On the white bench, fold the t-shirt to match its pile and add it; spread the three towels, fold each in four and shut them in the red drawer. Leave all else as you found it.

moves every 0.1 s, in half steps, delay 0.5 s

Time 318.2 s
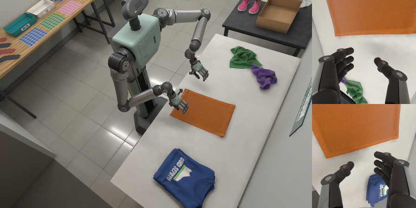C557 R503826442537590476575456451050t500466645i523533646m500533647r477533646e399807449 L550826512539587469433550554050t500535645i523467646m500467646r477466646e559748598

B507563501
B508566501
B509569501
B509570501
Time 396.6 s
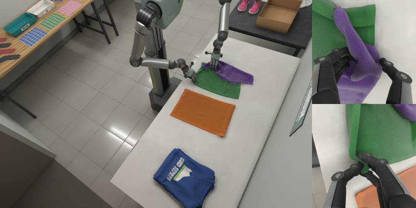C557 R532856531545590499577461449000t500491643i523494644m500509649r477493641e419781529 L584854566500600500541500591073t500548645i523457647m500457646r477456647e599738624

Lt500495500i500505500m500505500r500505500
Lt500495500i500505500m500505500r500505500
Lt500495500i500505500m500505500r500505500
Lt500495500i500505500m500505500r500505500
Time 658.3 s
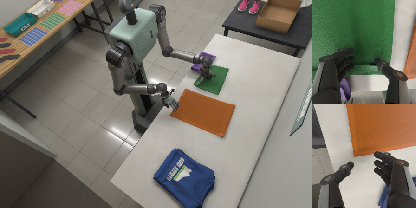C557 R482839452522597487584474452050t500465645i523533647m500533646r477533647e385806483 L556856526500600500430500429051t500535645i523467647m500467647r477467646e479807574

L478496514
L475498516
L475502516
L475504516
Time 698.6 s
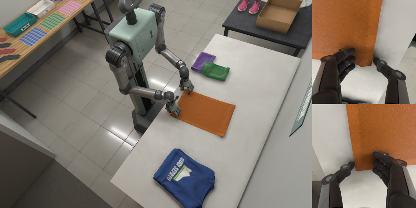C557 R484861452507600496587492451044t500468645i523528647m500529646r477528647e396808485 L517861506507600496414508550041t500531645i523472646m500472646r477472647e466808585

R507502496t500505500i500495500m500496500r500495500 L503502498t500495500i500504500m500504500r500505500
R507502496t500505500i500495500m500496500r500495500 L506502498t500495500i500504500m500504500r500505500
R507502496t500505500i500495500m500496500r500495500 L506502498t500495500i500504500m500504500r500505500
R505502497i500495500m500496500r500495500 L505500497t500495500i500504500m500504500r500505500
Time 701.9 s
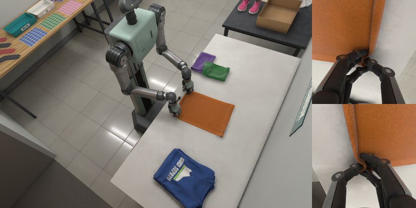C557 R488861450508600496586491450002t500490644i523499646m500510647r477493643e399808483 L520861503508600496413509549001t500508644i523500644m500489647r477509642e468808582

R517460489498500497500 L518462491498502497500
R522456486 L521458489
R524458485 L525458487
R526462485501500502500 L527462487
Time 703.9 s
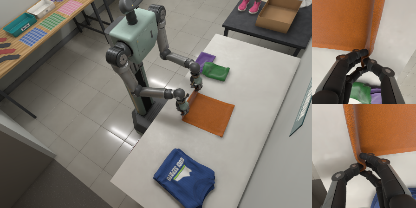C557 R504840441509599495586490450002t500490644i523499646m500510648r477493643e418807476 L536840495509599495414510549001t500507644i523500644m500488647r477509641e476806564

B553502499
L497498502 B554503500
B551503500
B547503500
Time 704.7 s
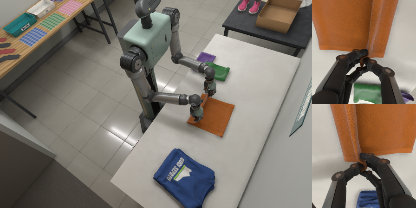C557 R535840422509600495586490450002t500490644i523499646m500510648r477493643e449807458 L567840476509599495414510550001t500507644i523500644m500488647r477509641e507806547

hold
hold
hold
hold
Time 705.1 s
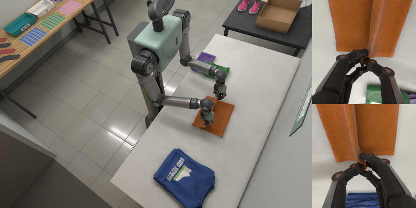C557 R548840415508600495586490450002t500490644i523499646m500510648r477493643e461807451 L580840469509599495414510550001t500507644i523500644m500488647r477509641e519806540

hold
hold
hold
hold
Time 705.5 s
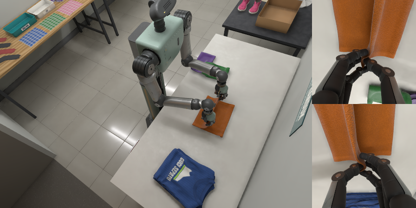C557 R547840416509599495586490450002t500490644i523499646m500510648r477493643e461807451 L578839470509599495414511550001t500507644i523500644m500488647r477509641e519806540

hold
R498498501
hold
Le515500512
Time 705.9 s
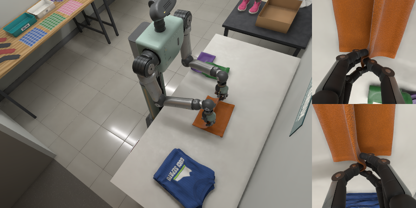C557 R548840415509600495586490450002t500490644i523499646m500510648r477493643e462807451 L580840469509599495414510550001t500507644i523500644m500488647r477509641e519806539

Le524502523
Le527500523
Le527500520
Le528498518
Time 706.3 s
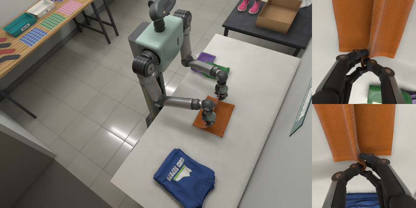C557 R547840416509599495586490450002t500490644i523499646m500510648r477493643e462807451 L579840469509599495414510550001t500507644i523500644m500488647r477509641e519806539

Le529498515
Le532496513
L498500504e533494510
Le533492507
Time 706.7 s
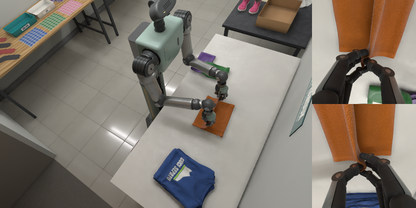C557 R547840416509599495586490450002t500490644i523499646m500510648r477493643e462807451 L579840469509599495414510550001t500507644i523500644m500488647r477509641e525806544

Le534492504
Le534492502
hold
L499500503
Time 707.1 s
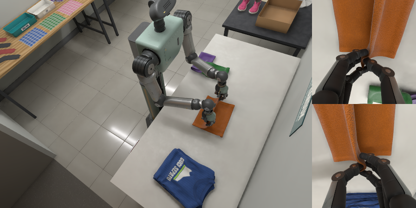C557 R547840416509599495586490450002t500490644i523499646m500510648r477493643e462807451 L579840469509599494414510550001t500507644i523500644m500488647r477509641e531806547

hold
hold
R500500500 L501500502
R508504495502500503500 L509502496505500504500
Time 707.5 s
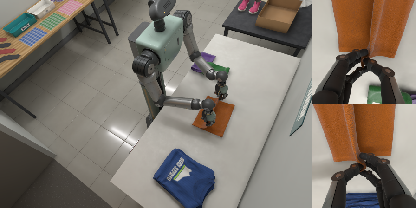C557 R547840416509599495586490450002t500490644i523499646m500510648r477493643e462807451 L579840469509599494414511550001t500507644i523500644m500488647r477509641e537804549

R517508489505500508500 L518506491505500508500
R524510485508500512500 L525510486507502510500
R526514485508500512500 L529514486508502512500
R528516484507500515500 L532514484510502515500
R530518483509500518500 L532516484511502517500
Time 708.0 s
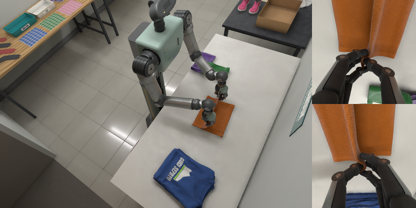C557 R549841415507600496586492450002t500490644i523499646m500510648r477493643e463807451 L581840469507600496413508550001t500507644i523500644m500488647r477509641e537804547

R530518483511500517500 L532518484511500517500
R530520483511500517500 L532520484512500518500
R528522484511500517500 L529520486511502517500
R525522486511500517500 L526520488510502515500
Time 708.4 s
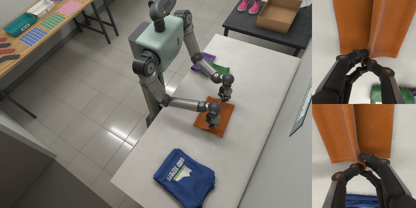C557 R554844412498600501586502449002t500490644i523499646m500510648r477493643e474804447 L586843466498600501414497551001t500507644i523500644m500488647r477509641e539802537

R521522489508498516500 L525520491510500515500
R520522490507498515500 L523520492509500513500
R518520491509500513500 L522520493508500512500
R516518492508500512500 L517518494508500512500
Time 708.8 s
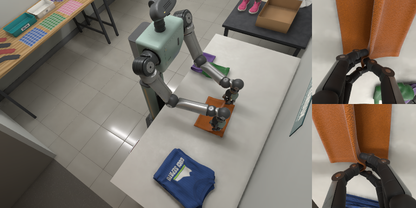C557 R561849408483598510584520449002t500490644i523498646m500510648r477493643e487798441 L593848461483598510416480550001t500507644i523500644m500488647r477509641e544796524

R511514495507498510500 L512516497507500510500
R507512496505498508500 L508512497505502508500
L503506501
R497500499
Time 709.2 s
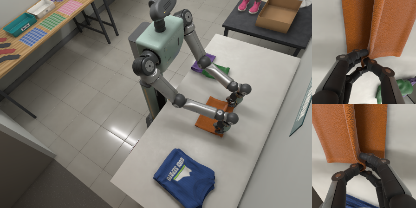C557 R565854405472595516581532451002t500490644i523498646m500510648r477492643e498789436 L598853459473595517418468548001t500507644i523500644m500488647r477509641e550787513

L496498505
hold
R496498500500500500500
hold
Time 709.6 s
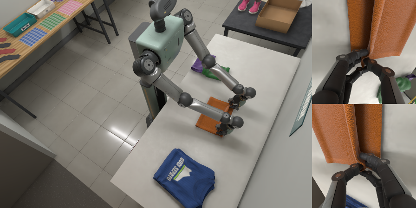C557 R567857404468593519580538453002t500490644i523498646m500510648r477492643e505782432 L599855458468593520420462547001t500507644i523500644m500488647r477509641e554779506

R497498499499500498500t500515492i500496497m500489495r500503500 L499500503499500498500t500485491i500501499m500512495r500495502
R497498499497500495500t500497499i500514501m500505499r500515503 L499498503497500495500t500504498i500485502m500497499r500484504
R497498499496500493500t500479501i500530501m500518499r500536504 L499498503496500493500t500522501i500471503m500482500r500465506
R500496500495500492500t500475502i500527501r500532504 L499498503493500493500t500527501i500473502m500481499r500461504
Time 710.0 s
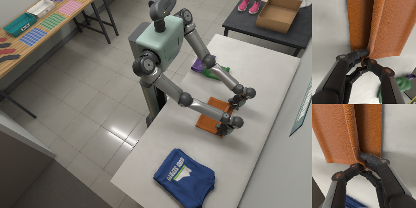C557 R567857405468593519580537452002t500490644i523498646m500510648r477492643e505782432 L599855458468593520420462547001t500507644i523500644m500488647r477509641e554780507

R502496499495500492500t500475501i500520500m500519499r500525501 L500498500493500493500t500527501i500481500m500481499r500469501
R503496498496500493500t500486500i500514500m500512500r500516500 L503498498496500493500t500515500i500488500m500490499r500484500
R505498497496500493500t500494500i500508500m500507500r500509500 L507498496496500493500m500496500r500494500
R508498497496500493500 L507498496495500492500t500502500
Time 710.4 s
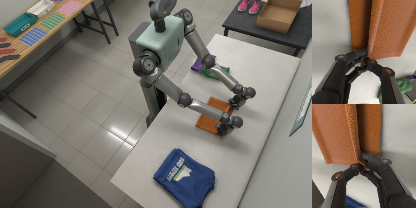C557 R567857404471594518581534452010t500487643i523509646m500515647r477505645e503784433 L600855458471594518419466548009t500511643i523489646m500484647r477496645e553782508

R509496496495500492500 L507498496495500492500
R508496495495500492500 L508496497495500492500
R508496495493500490500 L509496496493500490500
R510496493492500488500 L510498493492500488500
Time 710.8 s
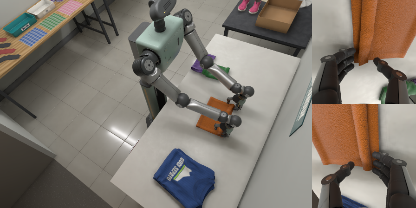C557 R568856403477596514583527450050t500465645i523532647m500533647r477532646e501787434 L601855457476596514417473549050t500535645i523468647m500467646r477467647e551785510

R513496491490500485500 L513498491490500485500
R518496488491500482500 L518498491490500480500
R520498487491500482500 L521496489490500480500
R522496486488500482500 L523496488489500483500
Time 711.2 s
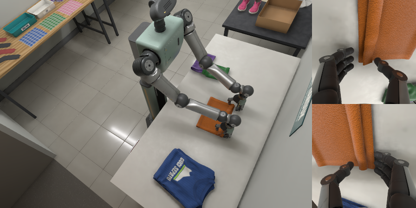C557 R571856402482598510584520450050t500465645i523533647m500533647r477533647e499788435 L603855456482598510416480550050t500535645i523467647m500467647r477467647e549787512

R522496486488500482500 L525496486489500483500
R522496486488500482500 L523498488488500482500
R520492487489500483500 L520494490489500483500
R515488490491500487500 L516488492491500487500
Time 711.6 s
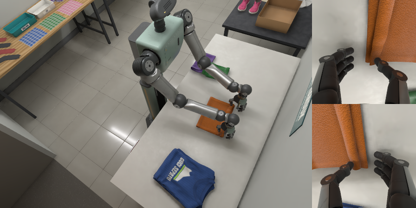C557 R575856399494600504586507449050t500465645i523533647m500533647r477533647e496791436 L608855454495600503414494551050t500535645i523467647m500467647r477467647e547789514

R513480491494500487500 L516480492492500488500
R513474491495500489500 L513472494493500490500
R507468493493500490500 L509466496493498490500
R504466495495500492500 L506466498495494492500
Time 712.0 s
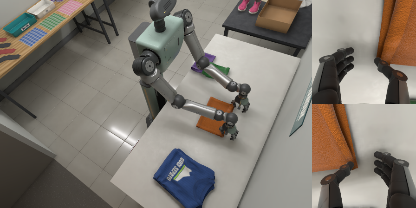C557 R580855396507600495586491449050t500465645i523533647m500533647r477533647e493793436 L613855450507600495414509551050t500535645i523467647m500467647r477467647e545791516

R494466499496500493500 L498470504494486494500
R487466501497500495500 L492472510493474500500
R478466502497500495500 L485474514492468503500
R472464501497500495500 L480474517492466503500
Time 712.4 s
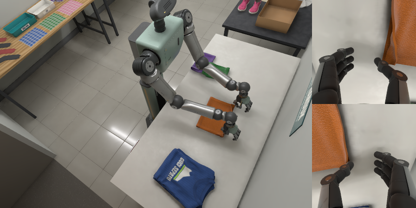C557 R583850394516598490585482450050t500465645i523533647m500533646r477533647e491794436 L617849449515598490415518549050t500535645i523467647m500467647r477467647e544793517

R465468501498500497500 L475476521493466504500
R459468503498500497500 L475476523493466504500
R456468502497500495500 L471480526491466504500
R454470503 L470484527492468503500
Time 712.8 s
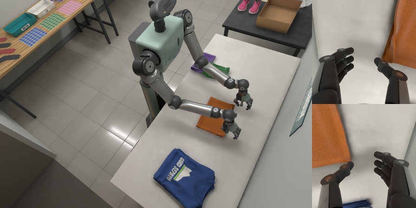C557 R581842393521597488583476450050t500465645i523533647m500533646r477533647e487797437 L615843450519597488407522530050t500535645i523467647m500467647r477467647e544794520

R454474503498502497500 L467486523493468504500
R453480504498502497500 L470488524493466504500
R456486505498500497500 L471492521492468505500
R457488504497500495500 L471498518492468505500e506502517
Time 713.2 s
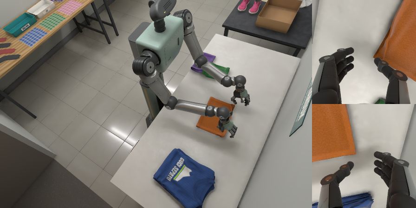C557 R572835394524596486583472451050t500465645i523533647m500533647r477533647e480801440 L610838455520597486402520504050t500535645i523467647m500467647r477467647e543797526

R456488505497500495500 L473500517492468505500
R454490506497500495500 L475500516493468507500
R455492508497500495500 L473500517493468507500
R453492509496500498500 L473500517493468507500e497506521
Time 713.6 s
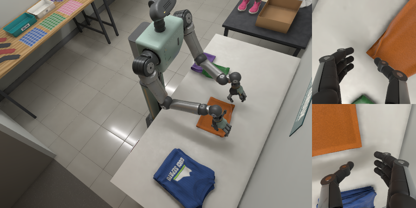C557 R563831394527595484581469451050t500465645i523533647m500533646r477533647e472804443 L603836460520597486404516479050t500535645i523467647m500467647r477467647e544799533

R452492510496500498500 L472502516493466507500e491506520
R449494509497500495500 L474504515493468507500e490506518
R449494509497500495500 L474504515493470507500e488508518
R449494509498500497500 L471506514493468507500e483510518
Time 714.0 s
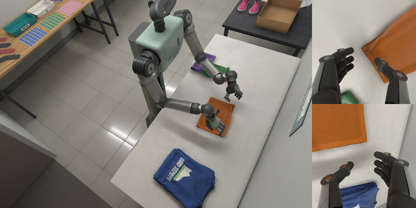C557 R553829396531593482580464452050t500465645i523533647m500533647r477533647e463807449 L598837463519597485411510455050t500535645i523467647m500467647r477467647e546800538

R449496509498500497500 L471508514492470505500e479510519
R447498510497500495500 L473510513492470505500e479510516
R445496511497500495500 L473510513493470507500e480510513
R445498511498500497500 L473512513493470507500e475510514
